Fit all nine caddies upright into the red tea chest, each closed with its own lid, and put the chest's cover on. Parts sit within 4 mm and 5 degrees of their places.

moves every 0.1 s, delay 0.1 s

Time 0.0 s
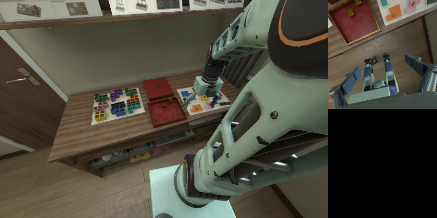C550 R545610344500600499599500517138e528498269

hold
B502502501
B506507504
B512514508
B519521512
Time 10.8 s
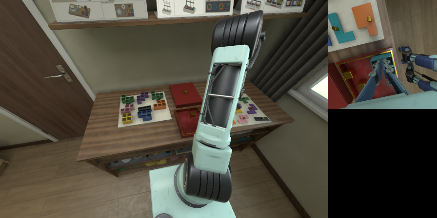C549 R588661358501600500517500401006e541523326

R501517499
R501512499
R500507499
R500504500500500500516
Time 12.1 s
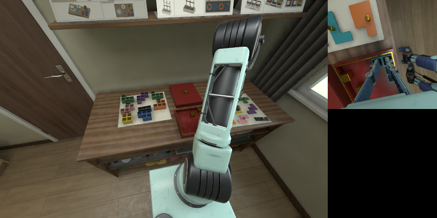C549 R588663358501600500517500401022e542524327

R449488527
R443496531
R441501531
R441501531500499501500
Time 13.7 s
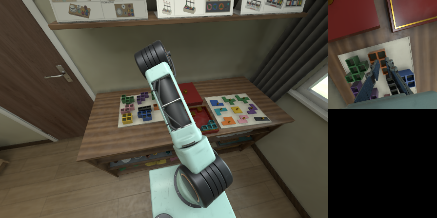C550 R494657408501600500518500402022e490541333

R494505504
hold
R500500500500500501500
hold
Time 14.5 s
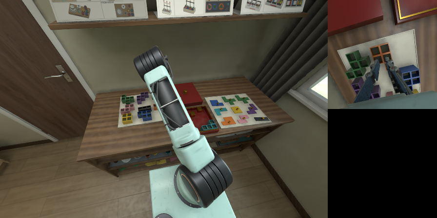C550 R490660411500600500518500402022e489544335

R501516498
R500514500
R500512500
R501510500
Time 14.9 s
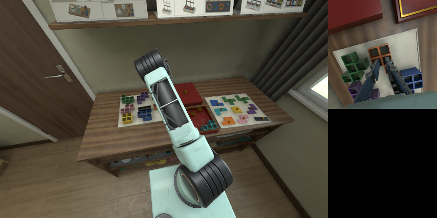C550 R490665410500600500518500402022e489547336

R501507500
R500504500
hold
hold
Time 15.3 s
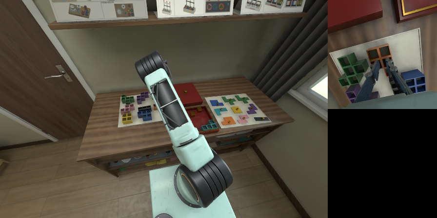C550 R491669410500600500518500402022e489549337

R500500500500500500478
hold
hold
hold
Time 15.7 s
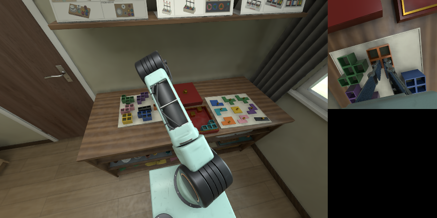C550 R491669410500600500518500402007e488549337

hold
hold
hold
hold
R500488500e497495495
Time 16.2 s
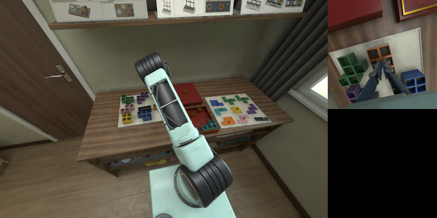C550 R491669410500600500518500402006e488549337

R500476500500499500500
R501463499500497500500
R504459498500494500500
R510470495500482500500
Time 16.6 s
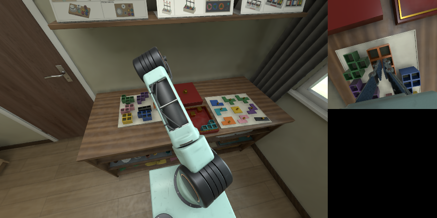C550 R491659410500600500520500402006e489544334

R516485492500470499500
R520495490500464499500
R520498490500463500500
R520500490500464500500
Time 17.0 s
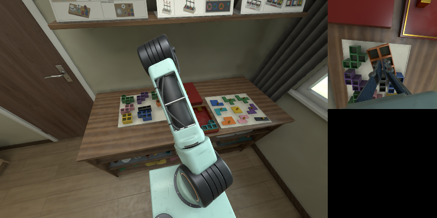C550 R497651407500600501556500417006e495535331

R520500490499463499500
R520500490500462499500
R519500490500463500500
R519500489500463500500
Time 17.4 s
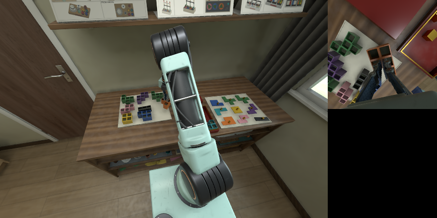C550 R506651402500600500592500460006e504530330

R520500490500463499500
R520499490500463499500
R520499490500463499500
R521500489500463499500
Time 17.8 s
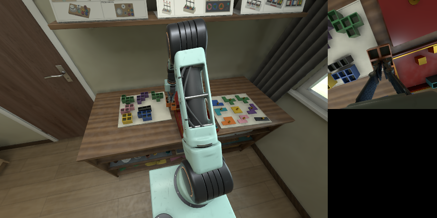C550 R514651398500600500599500515006e513525329

R520500490500463500500
R520500490500463500500
R520499490500463499500
R519499490500462499500
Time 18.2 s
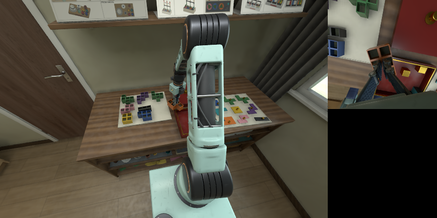C550 R523651393500600501575500566006e523522327

R519500490500463499500
R521500489500463500500
R520500490500464500500
R518502491500467500500
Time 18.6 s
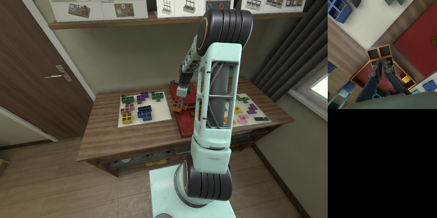C550 R531651388500600501528500596006e532520324

R514504492500473499500
R509506495500482499500
R505507497500489500500
R502505499
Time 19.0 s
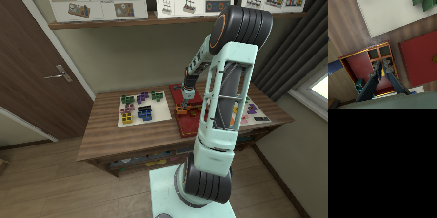C549 R538652385500600501488499599006e539520323

R501501500500499500500
hold
R500500500
hold
hold
